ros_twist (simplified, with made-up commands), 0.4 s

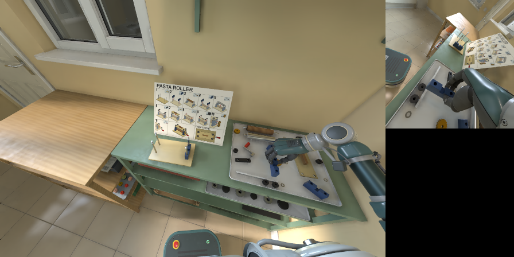R 371 -382 106, -1 -1 -100, 33 94 -2, 13, tips 16 33 123, 24 61 125, 7 62 125, -10 41 57, -22 41 52. Base. Head -3 48. Camera 130 -11 621, 66 -4 -75, -6 -100 0

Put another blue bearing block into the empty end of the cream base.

twist: {linear: {x: 0.077, y: 0.239, z: 0.052}, angular: {x: -0.01, y: 0.01, z: 0.00}}
gripper: {position: 0.000}
thumb: {thumb_x: 0.000, thumb_y: 0.000, thumb_z: 0.000}
index: {index_x: 0.000, index_y: 0.000, index_z: 0.000}
middle: {middle_x: 0.000, middle_y: 0.000, middle_z: 0.000}
ring: {ring_x: -0.002, ring_y: 0.003, ring_z: -0.003}
little: {little_x: 0.000, little_y: 0.000, little_z: 0.000}
cmd_vel: {linear: {x: 0.000, y: 0.000}, angular: {z: 0.000}}
head: {pan: 0.00, tilt: 0.00}
